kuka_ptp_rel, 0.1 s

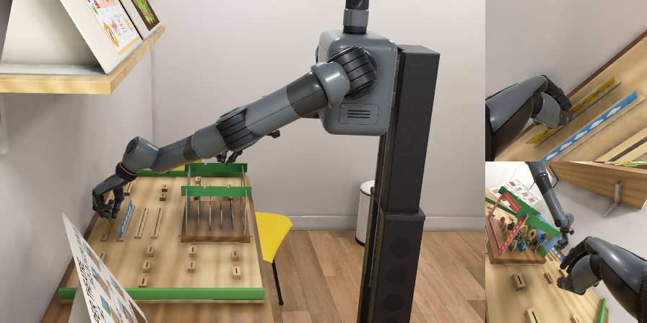R joints -35 37 8 128 94 -43 -63, 399 -254 122, 37 37 -85, 61 59 53, 16, tips 17 29 124, 25 62 125, 6 62 125, -12 33 67. L joints 61 16 -82 49 37 -45 70, 715 34 38, -4 0 -100, -100 -2 4, 0, tips 17 -37 124, 24 -51 122, 6 -50 120, -12 -33 68. Torso joints 809. Base. Camera 301 1515 704, 2 -95 -31, -100 -3 3

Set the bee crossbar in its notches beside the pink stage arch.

R: GRIP(16.7)
L: PTP_REL {A1 0.60, A2 3.31, A3 -0.25, A4 6.05, A5 -0.21, A6 -2.53, A7 1.86}
